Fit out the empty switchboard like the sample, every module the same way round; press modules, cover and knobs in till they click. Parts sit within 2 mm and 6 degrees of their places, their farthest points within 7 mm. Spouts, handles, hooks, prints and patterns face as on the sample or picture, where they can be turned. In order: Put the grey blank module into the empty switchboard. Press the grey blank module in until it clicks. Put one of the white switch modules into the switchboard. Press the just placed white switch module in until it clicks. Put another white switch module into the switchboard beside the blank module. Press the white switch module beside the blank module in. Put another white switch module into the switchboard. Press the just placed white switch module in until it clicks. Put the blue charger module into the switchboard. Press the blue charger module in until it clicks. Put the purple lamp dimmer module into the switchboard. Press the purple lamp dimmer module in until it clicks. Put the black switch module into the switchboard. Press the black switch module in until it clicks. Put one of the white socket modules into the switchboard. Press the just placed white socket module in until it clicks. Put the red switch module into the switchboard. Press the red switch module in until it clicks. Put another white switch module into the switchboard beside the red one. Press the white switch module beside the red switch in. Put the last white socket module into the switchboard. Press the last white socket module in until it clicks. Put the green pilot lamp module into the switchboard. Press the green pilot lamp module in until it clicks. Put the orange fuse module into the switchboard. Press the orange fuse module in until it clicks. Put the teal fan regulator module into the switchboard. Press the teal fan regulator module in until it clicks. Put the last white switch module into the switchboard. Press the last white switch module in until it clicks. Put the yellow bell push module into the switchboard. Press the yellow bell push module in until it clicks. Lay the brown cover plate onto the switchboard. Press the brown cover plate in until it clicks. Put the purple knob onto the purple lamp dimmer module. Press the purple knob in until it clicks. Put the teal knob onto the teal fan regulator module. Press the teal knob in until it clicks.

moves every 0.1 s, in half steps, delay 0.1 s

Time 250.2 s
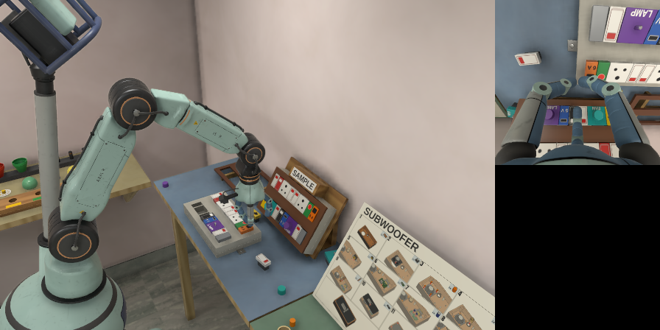C531 R499712515500600502499498600040t500490647i509505647m445531647e429603488

R583494411505522502500
R584500408504524500500
R587500410504524500500
R591500416504522499500
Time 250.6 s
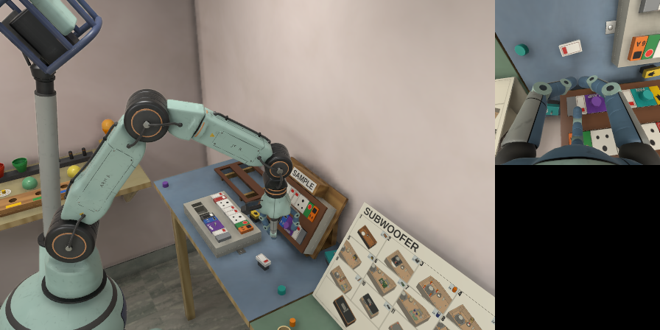C531 R517710495499600507516493599040t500490647i509505647m445531647e438607482

R599500428504520499500
R606500464502516499500
R612506501502510499500
R598534525
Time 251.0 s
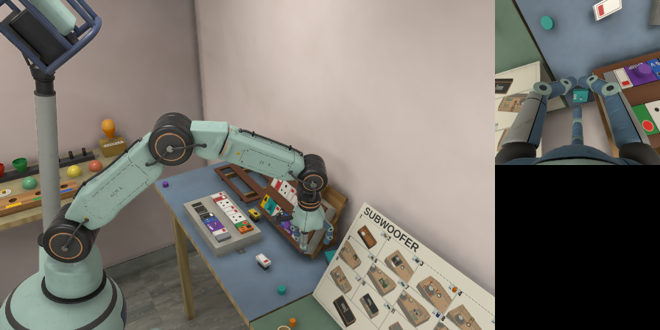C531 R539710483499600510529491595040t500490647i509505647m445531647e453620476

R573558533499502498500
R543562526
R516550513
R502528506
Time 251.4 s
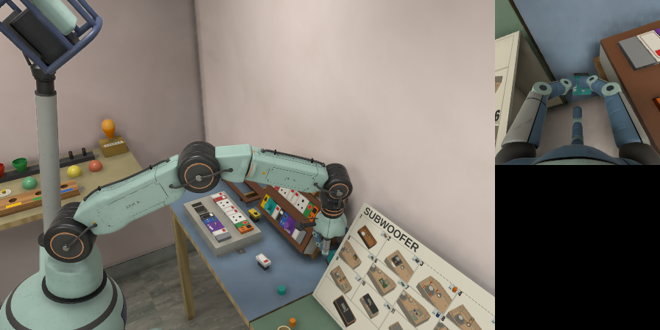C531 R552721488499600509530491595040t500490647i509505647m445531647e466640477

hold
R501500502
hold
R500502500
R502514499502502499500
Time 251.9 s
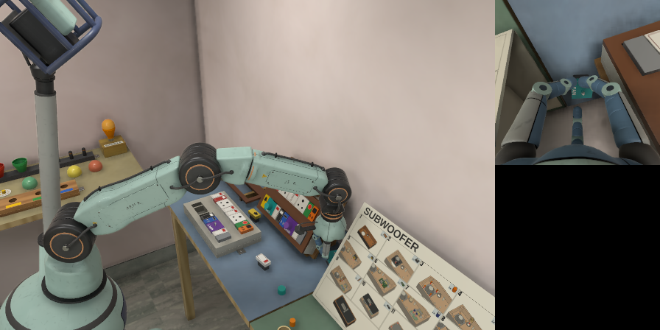C531 R552723489500600510530491595040t500490647i509505647m445531647e467642478

R502526499501504497500
R504530500
R506526504
R506516504
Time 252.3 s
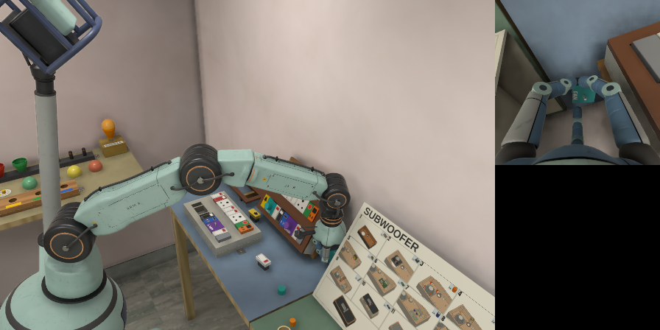C531 R553728489501599510532490594040t500490647i509505647m445531647e468643478

hold
hold
hold
Rm512493500
hold
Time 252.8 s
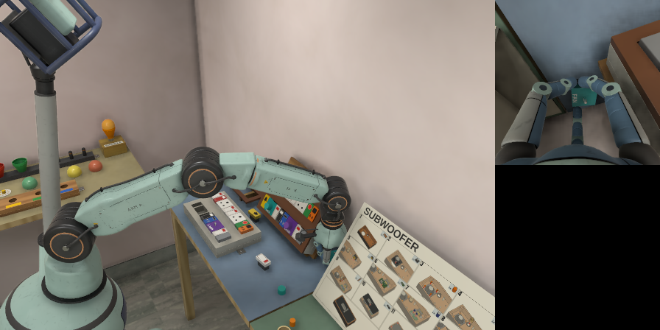C531 R553730489501599510532490594040t500490647i509505647m445531647e468644478

Rm510494500
Rm508495500
Rt500501500i499500499m512493499
Ri498501499m515491499
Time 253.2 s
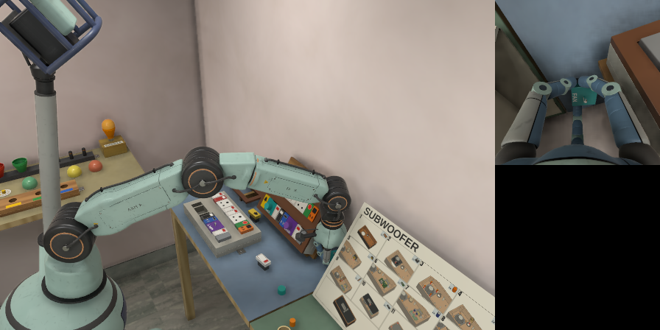C531 R553730489501599510532490594034t500489647i509505647m454527647e468644478

Rt500503499i497501498m518490497
Ri495502499m520489497
Rt500505498i494503498m521488496
hold
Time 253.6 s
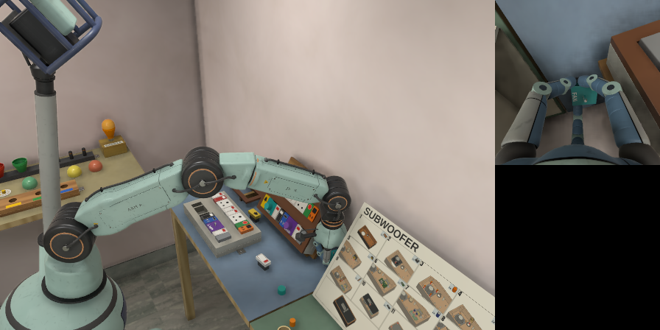C531 R553730489501599510532490594033t500489647i510504647m456526647e468644478

hold
R499478498
R493454492
R463446476500502500500
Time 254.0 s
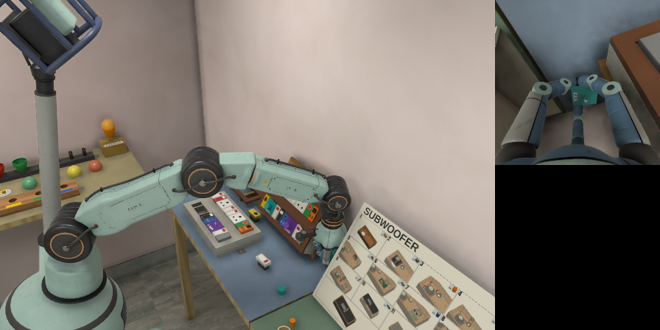C531 R553728489501599510532490594032t500489647i510504647m457527646e468644478

R430450459500504500500
R409454450500504500500
R400462454501506502500
R393470480501516502500
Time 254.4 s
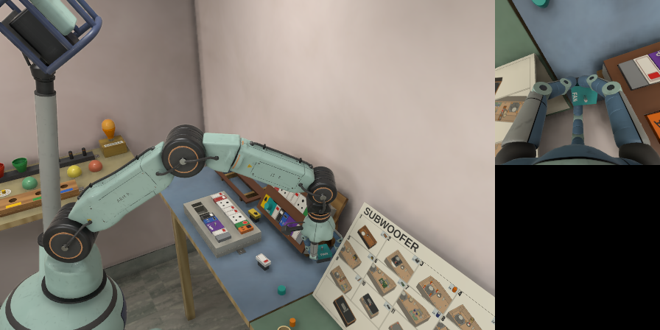C531 R541717482502599510534490594032t500489647i510504647m457527646e457625475

R393478512499526503500
R401488548499532503500
R411496574499536503500
R417500585499538503500
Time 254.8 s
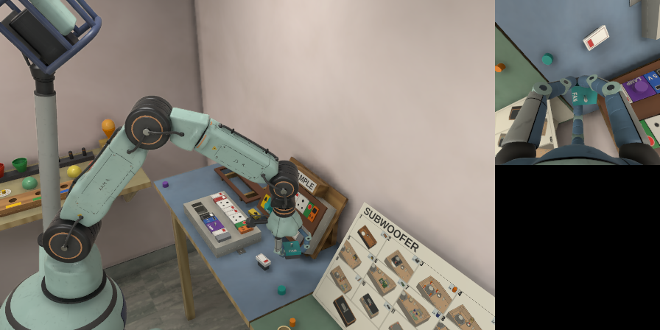C531 R518713483504599510550490586032t500489647i510504647m457527646e440608476

R416500587499538503500
R417500585501538502500
R418498586501540502500
R420498586501540502500
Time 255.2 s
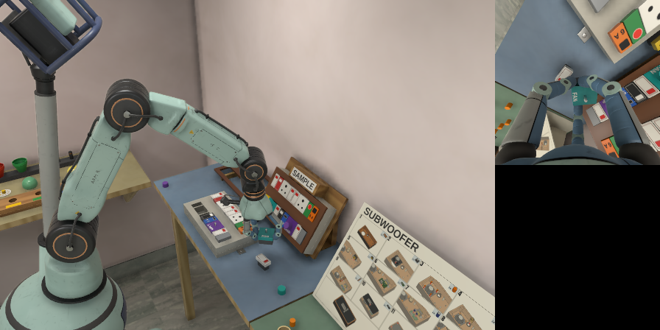C531 R500713502506600508572491569032t500489647i510504647m457527646e427600482

R418500586501540502500
R418500586501540502500
R418500586501540502500
R418500586501540502500
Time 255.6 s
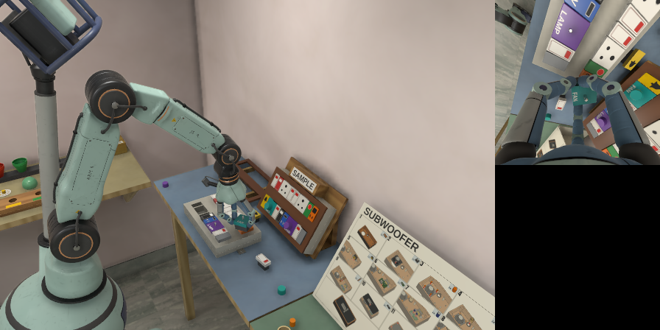C531 R480712523508600505590491542032t500489647i510504646m457527646e415596486

R418500586501540502500
R418500586501540502500
R420500586501538502500
R423504582501538502500
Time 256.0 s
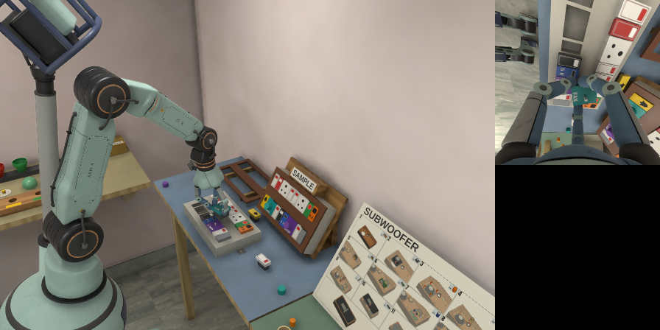C531 R465712539509600503598491517032t500489647i510504646m457527646e412595488

R429510576501536502500
R452522552503524501500
R477532524503512501500
R494522507
